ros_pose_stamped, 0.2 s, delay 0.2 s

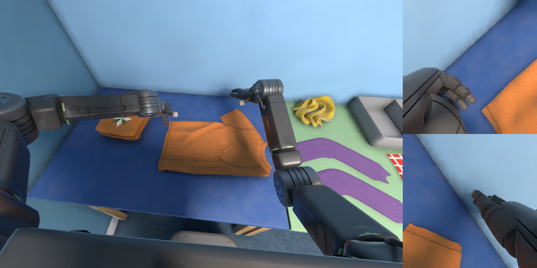R 655 -122 861, 4 2 -100, 94 34 4, 25, tips 46 87 63, 22 120 81, 4 129 86, -15 119 85, -34 103 72. L 565 183 854, -1 0 -100, -100 -1 1, 41, tips 12 -13 104, 18 -66 106, 3 -66 105, -10 -66 102, -23 -68 92. Base. Head 5 54. Camera 127 7 1380, 58 5 -81, 8 -100 0
right_pose: {position: {x: 0.6546, y: -0.1221, z: 0.8610}, orientation: {x: 0.575, y: 0.818, z: 0.018, w: 0.010}}
right_gripper: {position: 0.0250}
right_thumb: {thumb_x: 0.0464, thumb_y: 0.0871, thumb_z: 0.0625}
right_index: {index_x: 0.0224, index_y: 0.1204, index_z: 0.0809}
right_middle: {middle_x: 0.0039, middle_y: 0.1290, middle_z: 0.0858}
right_ring: {ring_x: -0.0146, ring_y: 0.1192, ring_z: 0.0852}
right_little: {little_x: -0.0336, little_y: 0.1034, little_z: 0.0717}
left_pose: {position: {x: 0.5648, y: 0.1832, z: 0.8545}, orientation: {x: 0.712, y: -0.702, z: -0.002, w: 0.004}}
left_gripper: {position: 0.0406}
left_thumb: {thumb_x: 0.0124, thumb_y: -0.0126, thumb_z: 0.1043}
left_index: {index_x: 0.0177, index_y: -0.0660, index_z: 0.1056}
left_middle: {middle_x: 0.0035, middle_y: -0.0656, middle_z: 0.1054}
left_ring: {ring_x: -0.0105, ring_y: -0.0660, ring_z: 0.1017}
left_little: {little_x: -0.0230, little_y: -0.0680, little_z: 0.0921}
base: {forward: 0.0000, left: 0.0000, turn_left: 0.000}
head: {pan: 0.080, tilt: 0.949}

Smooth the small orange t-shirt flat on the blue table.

right_pose: {position: {x: 0.6623, y: -0.1190, z: 0.8572}, orientation: {x: 0.579, y: 0.815, z: 0.018, w: 0.008}}
right_gripper: {position: 0.0248}
right_thumb: {thumb_x: 0.0467, thumb_y: 0.0869, thumb_z: 0.0628}
right_index: {index_x: 0.0226, index_y: 0.1207, index_z: 0.0806}
right_middle: {middle_x: 0.0038, middle_y: 0.1289, middle_z: 0.0853}
right_ring: {ring_x: -0.0146, ring_y: 0.1198, ring_z: 0.0836}
right_little: {little_x: -0.0338, little_y: 0.1031, little_z: 0.0719}
left_pose: {position: {x: 0.5698, y: 0.1823, z: 0.8519}, orientation: {x: 0.722, y: -0.692, z: -0.001, w: 0.002}}
left_gripper: {position: 0.0410}
left_thumb: {thumb_x: 0.0124, thumb_y: -0.0119, thumb_z: 0.1051}
left_index: {index_x: 0.0177, index_y: -0.0661, index_z: 0.1056}
left_middle: {middle_x: 0.0034, middle_y: -0.0658, middle_z: 0.1054}
left_ring: {ring_x: -0.0105, ring_y: -0.0662, ring_z: 0.1019}
left_little: {little_x: -0.0236, little_y: -0.0672, little_z: 0.0917}
base: {forward: 0.0001, left: 0.0001, turn_left: 0.000}
